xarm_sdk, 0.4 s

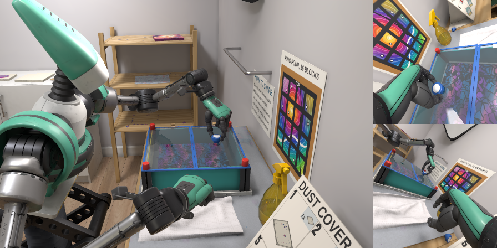R 470 -270 145, 23 41 -88, 44 76 47, 17, tips 15 25 124, 15 69 126, 6 44 74, -10 40 66, -21 39 60. L 574 120 145, 0 2 -100, -71 71 1, 17, tips 15 -24 124, 15 -69 125, 7 -45 62, -10 -43 56, -22 -41 51. Base. Camera 439 -879 613, 3 92 -39, 100 -4 -2
right.set_servo_cartesian([470.1, -270.5, 144.5, 151.8, 0.0, 150.2])
right.set_gripper_position(147)
right.move_thumb(15.1, 24.8, 124.1)
right.move_index(15.3, 69.0, 125.5)
right.move_middle(6.1, 43.7, 74.3)
right.move_ring(-9.6, 40.4, 65.7)
right.move_little(-21.4, 39.3, 59.7)
left.set_servo_cartesian([574.4, 119.6, 145.3, 179.2, 1.1, -135.0])
left.set_gripper_position(154)
left.move_thumb(15.0, -24.5, 124.1)
left.move_index(15.5, -68.5, 125.2)
left.move_middle(6.8, -45.3, 62.4)
left.move_ring(-10.0, -42.6, 56.0)
left.move_little(-21.8, -41.4, 51.0)
base.move(0.0, 0.0, 0.0)

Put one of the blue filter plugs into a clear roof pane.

right.set_servo_cartesian([470.3, -270.6, 144.3, 151.8, 0.0, 150.2])
right.set_gripper_position(149)
right.move_thumb(15.0, 24.8, 124.1)
right.move_index(15.1, 68.4, 125.5)
right.move_middle(6.0, 43.9, 74.5)
right.move_little(-21.1, 39.2, 59.2)
left.set_servo_cartesian([574.5, 119.9, 141.4, 181.9, 1.4, -135.0])
left.set_gripper_position(17)
left.move_thumb(16.1, -41.2, 119.8)
left.move_index(17.2, -51.9, 121.0)
left.move_middle(6.8, -44.5, 63.1)
left.move_ring(-10.1, -42.8, 55.7)
left.move_little(-21.1, -40.7, 51.2)
